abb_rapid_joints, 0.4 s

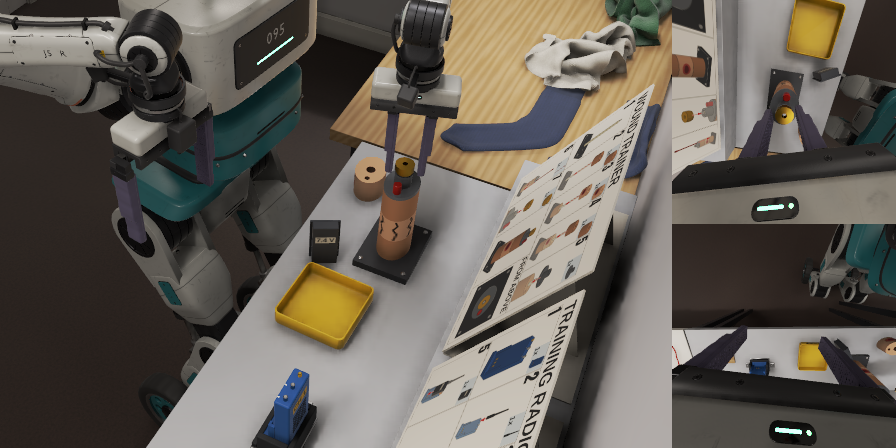R joints 29 128 1 123 137 -97 26, 246 -366 270, 0 0 -100, 0 100 0, 128. L joints 121 5 -100 79 -59 89 8, 432 -31 204, 0 0 -100, -89 -45 0, 40. Torso joints 328. Base. Camera 855 -932 1071, -36 60 -72, 83 56 5
T_ROB_R: MoveAbsJ [29.2,128.1,0.8,123.5,136.8,-96.7,26.4], vmax, fine, tool0;
T_ROB_R: g_MoveTo 128.0;
T_ROB_L: MoveAbsJ [120.6,4.7,-100.3,79.1,-58.9,89.2,7.9], vmax, fine, tool0;
T_ROB_L: g_MoveTo 39.9;
Set_torso [328.1];
Set_base [0.0,0.0,0.0];

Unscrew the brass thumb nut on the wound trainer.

T_ROB_R: MoveAbsJ [29.2,128.1,0.7,123.5,136.7,-96.7,26.4], vmax, fine, tool0;
T_ROB_L: MoveAbsJ [115.3,5.5,-93.2,79.3,-65.3,93.8,-40.9], vmax, fine, tool0;
Set_base [-0.1,0.0,0.0];
